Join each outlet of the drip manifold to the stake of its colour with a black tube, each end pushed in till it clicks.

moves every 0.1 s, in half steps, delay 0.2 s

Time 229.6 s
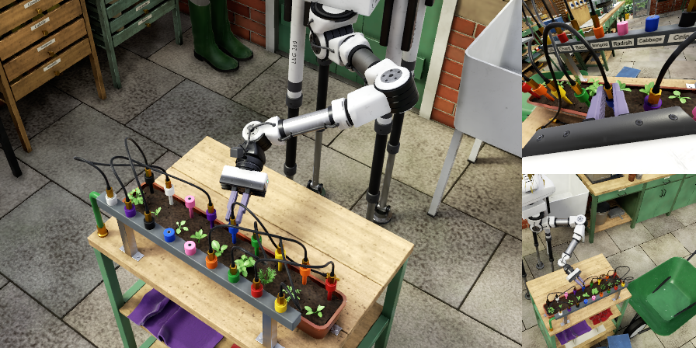C546 R480802507476534409403500526014e577746563

R499518498506500499500
R499530498511500498500
R501534497512492497500
R501536497514484496500
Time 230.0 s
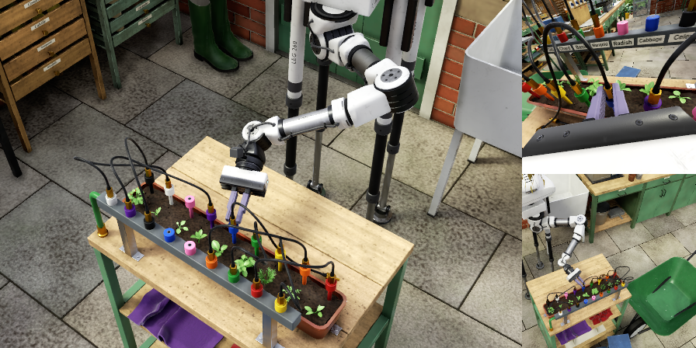C546 R480802507476534409403499525014e577747563

R501536497511488498500
R499536498506498499500
R499536498504512500500e514504504
R499536498506520499500
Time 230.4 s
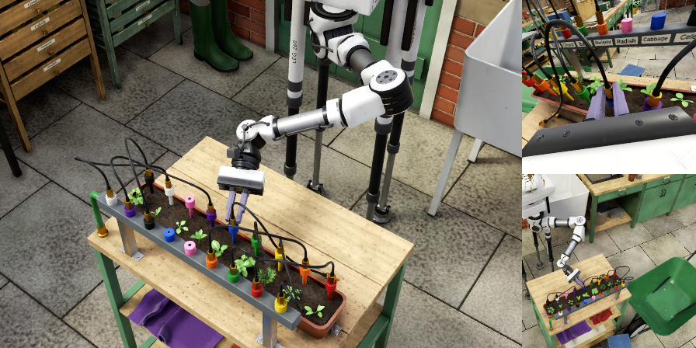C546 R480802507482535408402499519014e574748562

R499536498510524497500
R499536498512518497500
R499536498514508496500
R499536498514496496500
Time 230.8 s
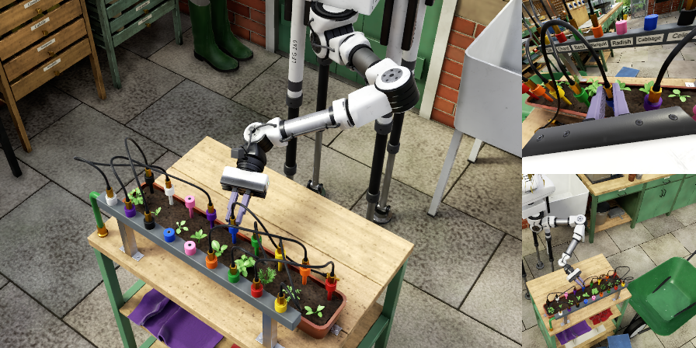C546 R480802507471534410405500531015e580747564

R501536497512484497500
R501534497508476498500
R501534497506478499500e461514483
R501534497506486499500
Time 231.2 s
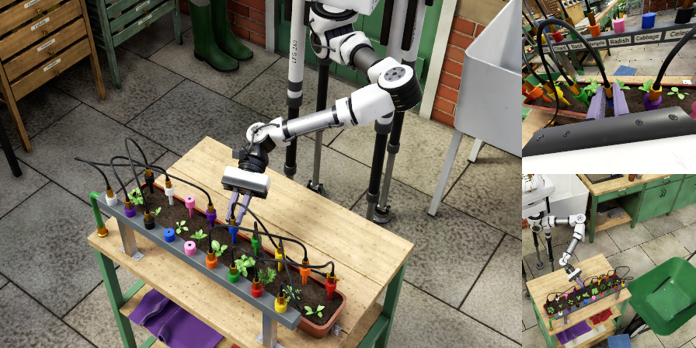C546 R480803507475535410404499526015e576747562

R499532498509500499500
R499532498512510497500
R499532498514520496500
R499532498514524496500
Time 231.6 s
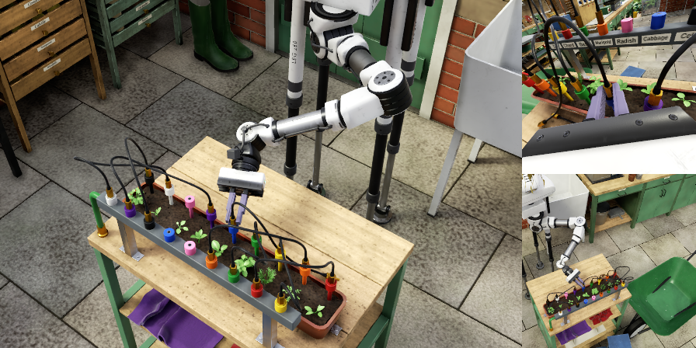C546 R480803507481534408402500520014e575747562

R499532498511518498500
hold
R499532498506496499500
R500530500504486500500
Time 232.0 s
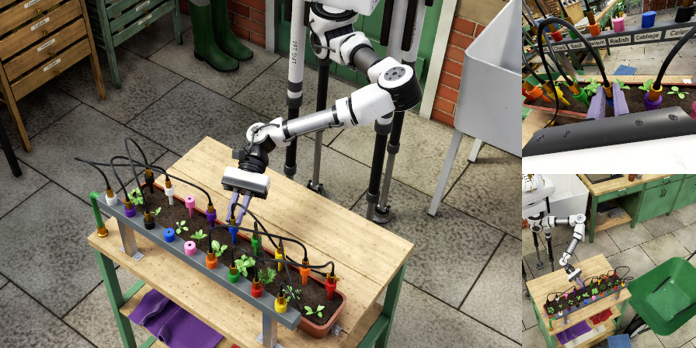C546 R480803507470535411405500532014e580747564

R500522500504488500500e478506490
R500512500504494500500e489494497
R500504500
R500498500503500501500
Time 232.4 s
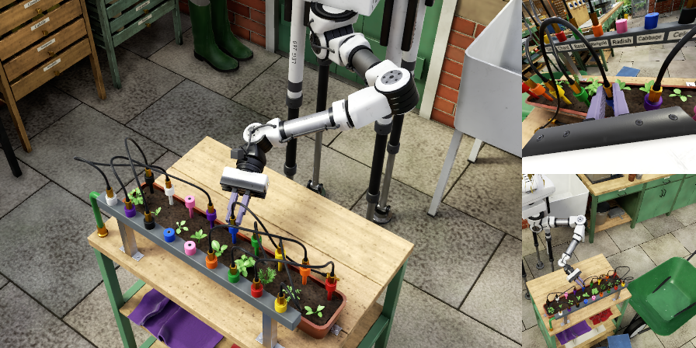C546 R480803507475534409403500526014e577747563

R501496502501500502500
R501496502498500501500
hold
hold
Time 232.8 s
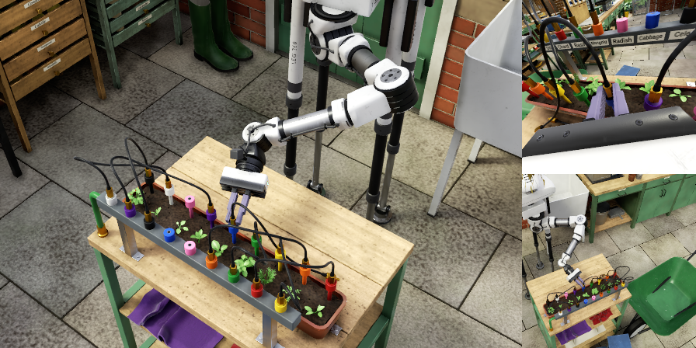C546 R480803507475535409403500526014e577746563

R501496502498500501511
hold
hold
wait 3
R500502500
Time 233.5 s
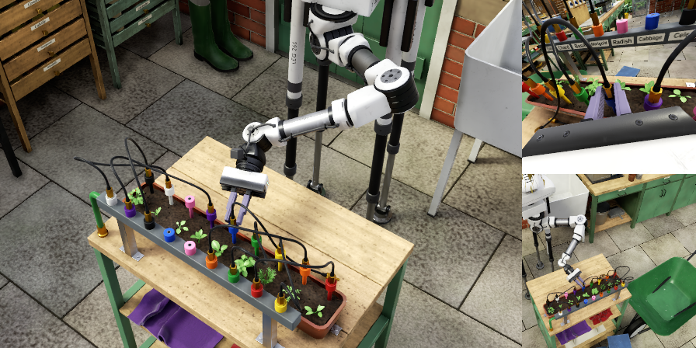C546 R480802507475534409403499526025e578746563

R502494508
R506484519
R513472531503502498500
R519462537507506496500
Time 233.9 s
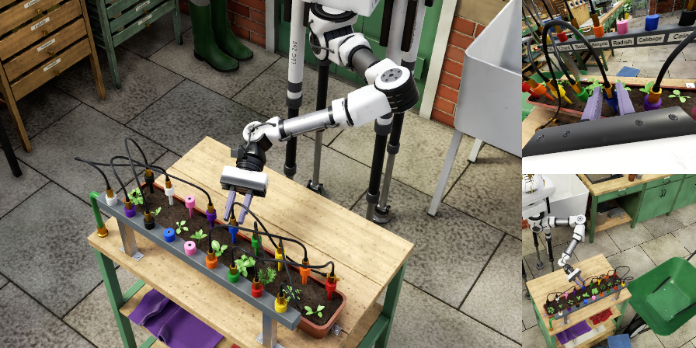C546 R480801508475534409403499526025e578745564

R535454533517516493500e571460547
R549450525526526490500e601472567
R560448521531532487500e616482581
R562446520534534483500e605488583
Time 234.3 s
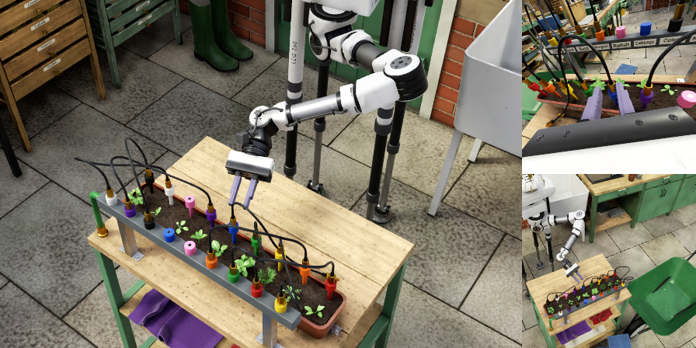C546 R486793514471542414405500533025e591738572

R564444519533536481500e585498576
R566444515534538478500e562496564
R568450507533538477500e539490547
R570462497533538474500e518492524
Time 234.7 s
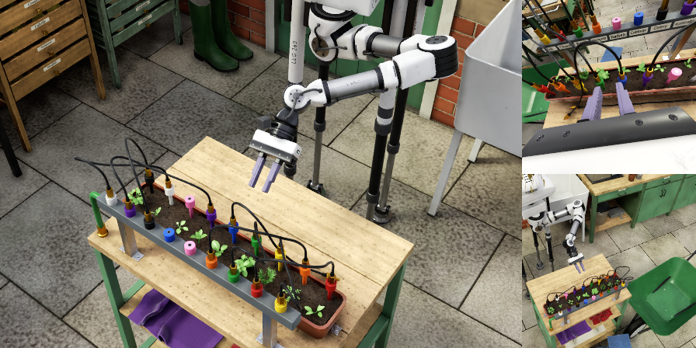C546 R498782519459564435416501554025e609737587

R574482480531540470500
R577500465529542467500
R580512454527542463500
R580516451525542463500
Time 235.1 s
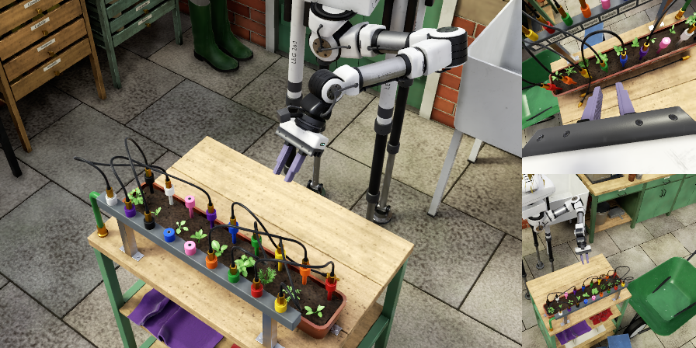C546 R513776517459584463434501575025e610737589

R581516449521540460500
R581516449518540460500
R583520448516542459500
R583528448511544464500
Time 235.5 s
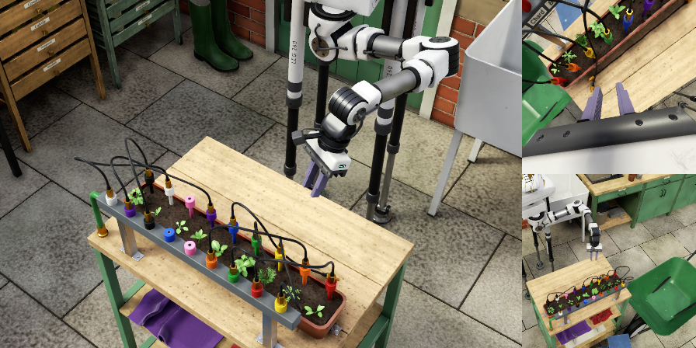C546 R530779507476596488458500591025e601737580

R570552448505548472500
R554580453502550483500
R539602459499552491500
R530608464498550497500
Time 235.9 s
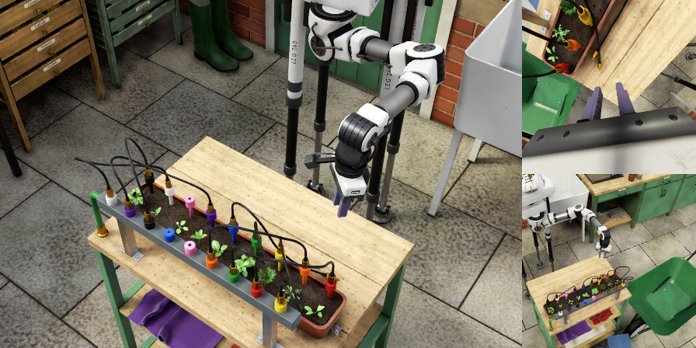C546 R545786497495600500489499599025e594741573

R521592472497542499500
R513568479497530499500
R507536489497516499500
hold
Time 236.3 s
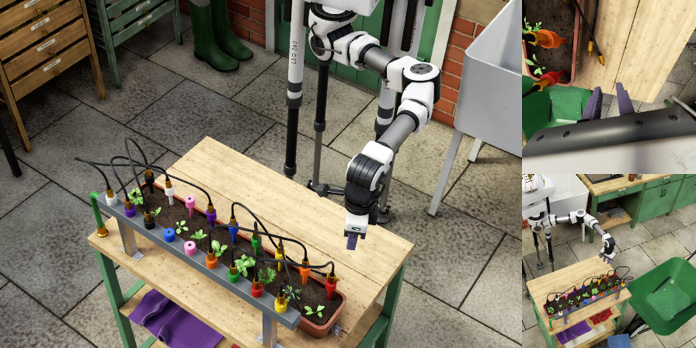C546 R550806491497600501521499598025e594751570

hold
R500498500500500500500
hold
hold
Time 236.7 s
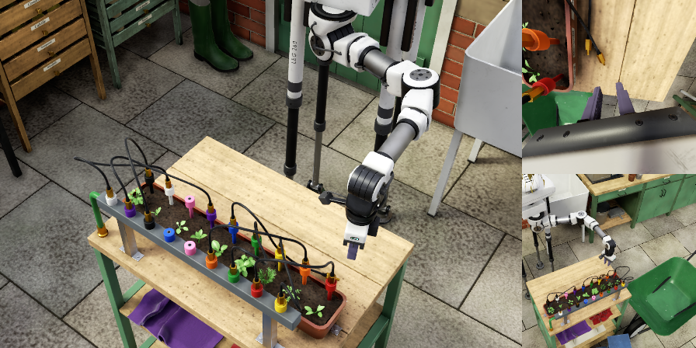C546 R551809490498600501525500597025e594752570

R500500500
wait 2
R495512499505500504500
R488524495508500509500
R479542491513500515500
R475548489516500521500
R476546491515498519500
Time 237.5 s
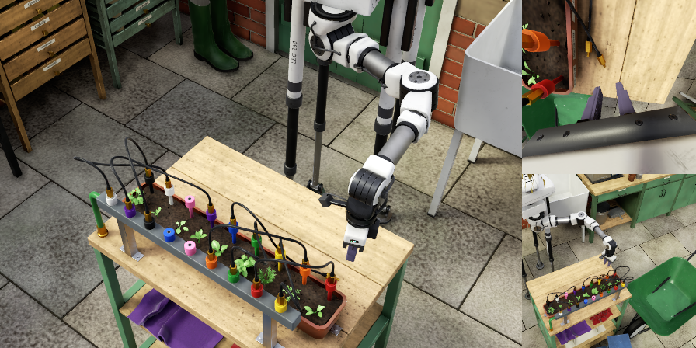C546 R549812489493600504525498597025e591756568

R482534492511498515500
R491516496
hold
R500500500500500500500
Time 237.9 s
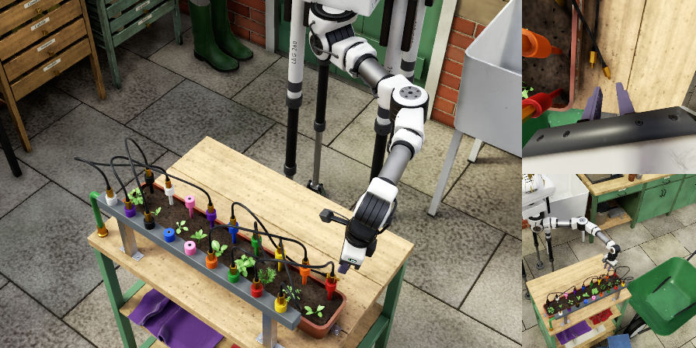C546 R545820487482597514525491596025e586763565

R500500500
hold
hold
R496504500498498489500
R492508502497496479500
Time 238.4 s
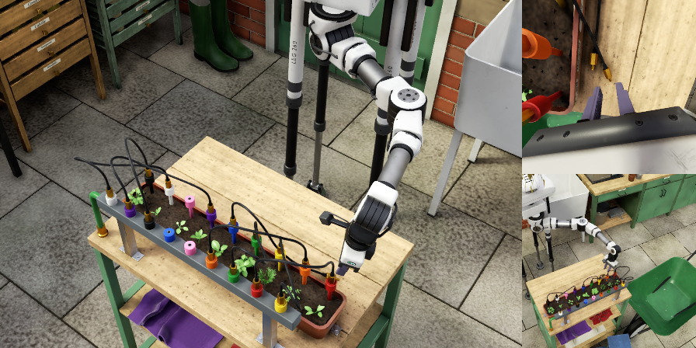C546 R545820487481597514525491596025e586763564

R484514505496494465500
R482518506494492457500
R479530507493492460500
R483538507496494470500
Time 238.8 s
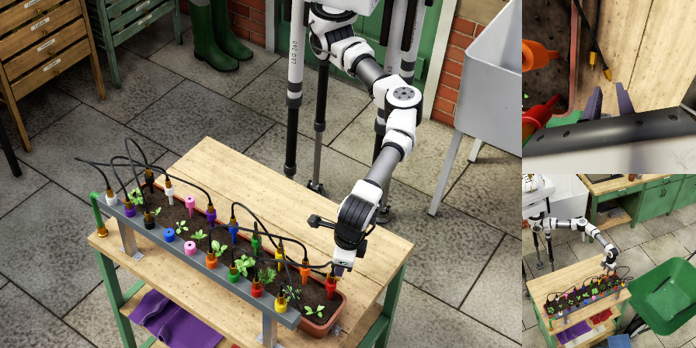C546 R542823488502599511519489598025e582759563

R486546508499496482500
R491544508
R492532507
R497518502
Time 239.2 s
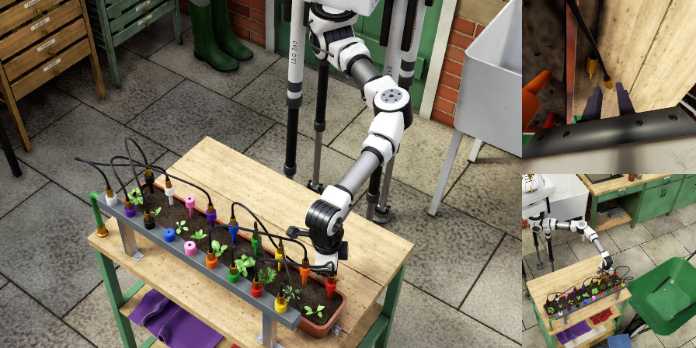C546 R539831490517598509514488598025e577761561

R498508501
hold
hold
hold
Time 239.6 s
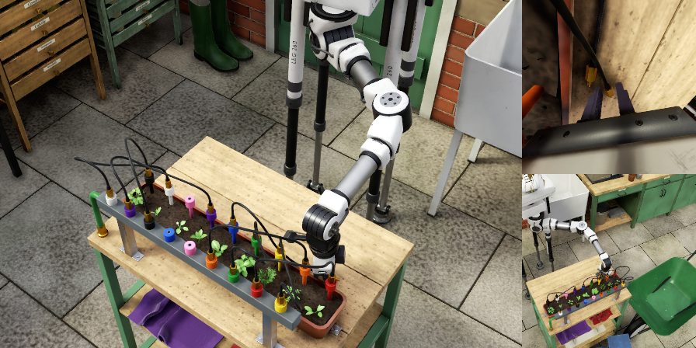C546 R539834490516598509515488598025e577762561

hold
R500500500500500500475
hold
hold
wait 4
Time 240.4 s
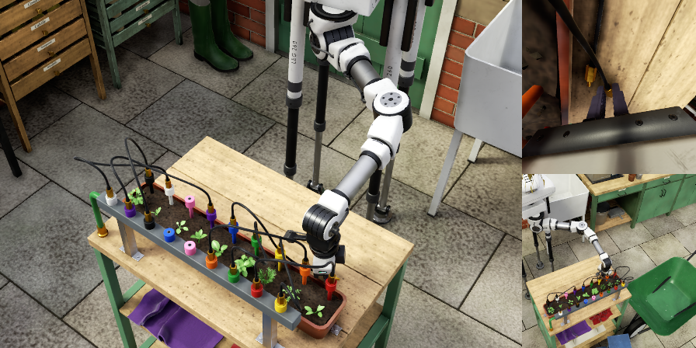C546 R539834490516598509515488598013e577762561

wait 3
R501486497
R501470497
R498444501498498504500
R493424508496494509500
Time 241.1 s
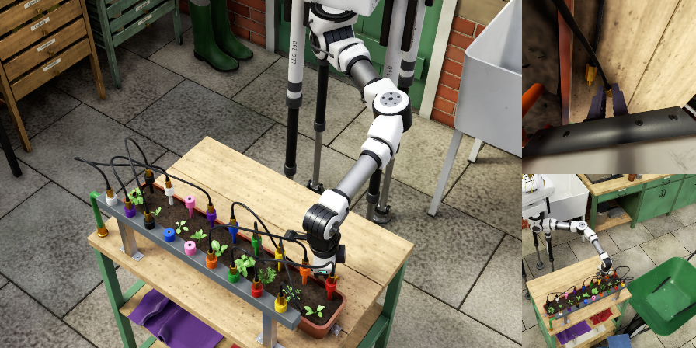C546 R539831490516598509515488598013e577761561

R481402520494488517500
R469388530491482524500
R459378537489478529500
R456376539488478532500
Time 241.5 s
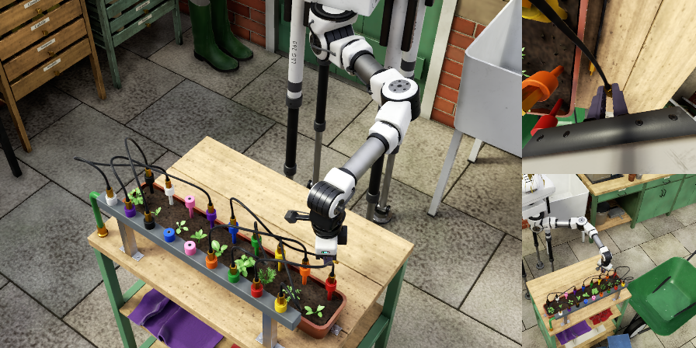C546 R535813493505600505508495600013e584752565

R456376539488478532500
R454378536488478532500
R440386528488476532500
R424396516488476532500
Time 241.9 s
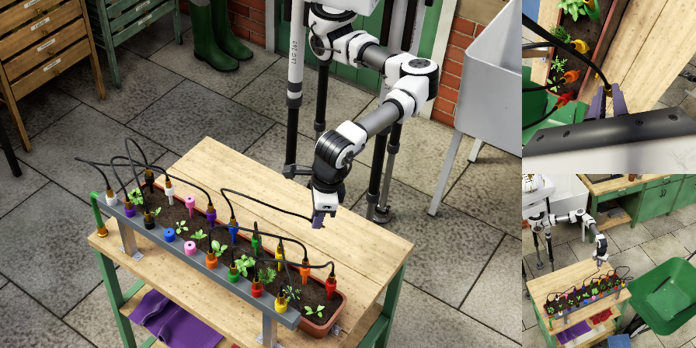C546 R526788501483598495492504600013e594743572

R404410502488476532500
R390420494488478532500
R381430490486478531500
R379440486486478531500
